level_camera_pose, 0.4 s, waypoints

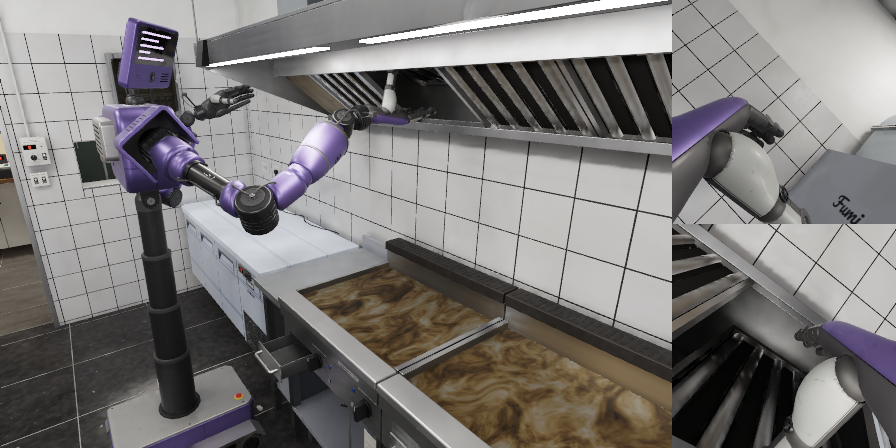R 291 5 1661, 54 -78 31, 64 63 44, 168, tips 25 -32 210, 42 234 188, 7 246 198, -29 236 187, -60 205 162. L -537 50 2493, 94 -15 -31, -25 34 -91, 168, tips 26 19 216, 37 -182 218, 7 -183 219, -22 -184 213, -49 -181 180. Camera 1845, -1 32 95, 100 3 0
R573501665554422531564563544168t500500500i500500500m500500500r500500500l500500500 L366512873594485469475534409168t500500500i500500500m500500500r500500500l500500500

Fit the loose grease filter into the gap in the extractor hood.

R572502668556424533562565544168t503491497r500499501l500501499 L364513874594484469476534409168
